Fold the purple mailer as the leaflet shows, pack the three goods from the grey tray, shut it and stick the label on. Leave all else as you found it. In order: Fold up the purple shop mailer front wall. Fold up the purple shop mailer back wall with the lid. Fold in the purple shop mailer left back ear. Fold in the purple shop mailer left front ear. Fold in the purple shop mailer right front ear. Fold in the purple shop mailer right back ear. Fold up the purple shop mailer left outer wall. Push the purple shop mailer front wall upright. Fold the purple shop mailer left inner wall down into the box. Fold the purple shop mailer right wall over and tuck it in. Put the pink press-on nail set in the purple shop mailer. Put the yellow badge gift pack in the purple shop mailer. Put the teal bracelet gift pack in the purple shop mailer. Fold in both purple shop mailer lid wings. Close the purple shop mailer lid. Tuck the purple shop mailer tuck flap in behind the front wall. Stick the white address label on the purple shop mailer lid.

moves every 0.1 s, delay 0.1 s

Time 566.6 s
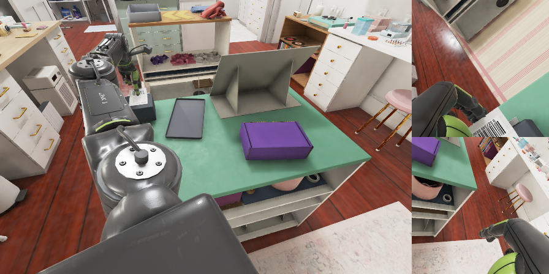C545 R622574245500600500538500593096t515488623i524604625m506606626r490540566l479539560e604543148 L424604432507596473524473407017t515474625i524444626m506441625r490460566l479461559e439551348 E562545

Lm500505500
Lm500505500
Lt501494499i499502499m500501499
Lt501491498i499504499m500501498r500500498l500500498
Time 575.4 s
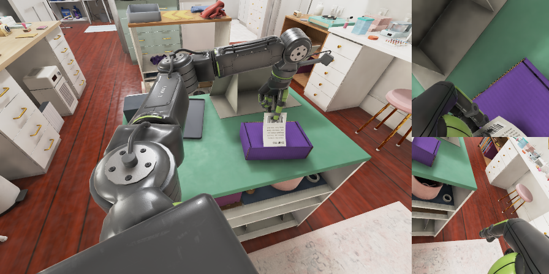C545 R621574245500600500538500593096t515488623i524604625m506606626r490540566l479539560e603542148 L560592370500588453501453412000t513465624i523454624m504455623r490457556l478458551e485552361 E562545

L499513507501500500500
L499514507
L499513506502500500500
L499513505505500500500
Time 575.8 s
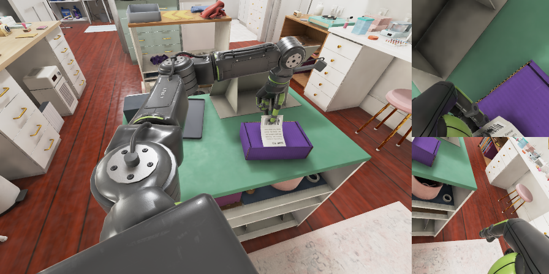C545 R621574245500600500538500593096t515488623i524604625m506606626r490540566l479539560e603542148 L560597373500589454501454411000t513465624i523454624m504455623r490457556l478458551e485554361 E562545

L499513504506500500500
L499508502504500500500
hold
hold
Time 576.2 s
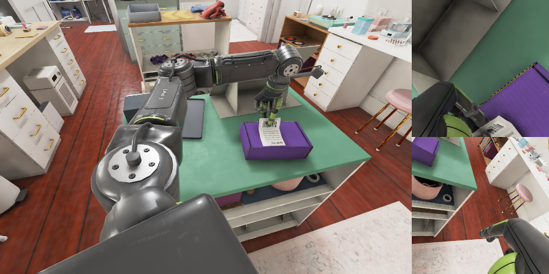C545 R621574245500600500538500593096t515488623i524604625m506606626r490540566l479539560e603542148 L560601375500591459501459409000t513465624i523454624m504455623r490457556l478458551e484555361 E562545

hold
L500502499504500500500t499492498i499504499m501505498
L500504498508500500500t500501500i500501500m500501500
L500505496511500499500t500502500i500498500m499498500
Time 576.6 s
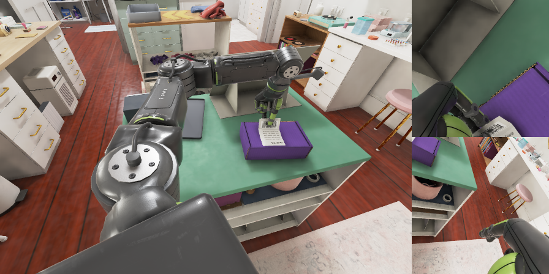C545 R621574245500600500538500593096t515488623i524604625m506606626r490540566l479539560e603542148 L560602375500593463501463407000t513466624i523454624m504455623r490457556l478458551e484555361 E562545

L500506496513501499500t500503500i500495501m499495500
L499508496515500500500t500509499i500485500m498483501r500501502l500501501
L499508495516500501500t501521500i502465500m500468502r500501504l501502505
L500507495516500500500t501529500i501467500m501459500r500501503l500501503e503500500
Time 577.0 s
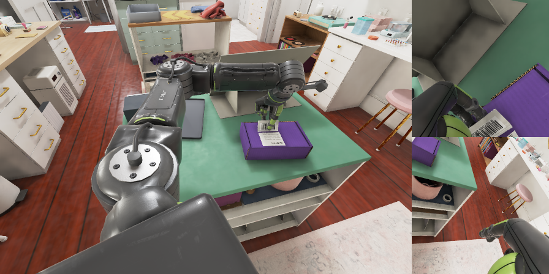C545 R621574245500600500538500593096t515488623i524604625m506606626r490540566l479539560e603542148 L560605375500598483501483402012t513472624i524445625m502446623r490458557l478458552e483556361 E562545

L500506497516500500500t501519501i499470499m505458498r500501506l501501505e504498500
L499506499513500500500t501508500i498478498m506474498r500501505l501501504
L499507500510500500500i498488499m503497501r500501505
L499509501507500501500i500501501m500509503r500500502l500501502
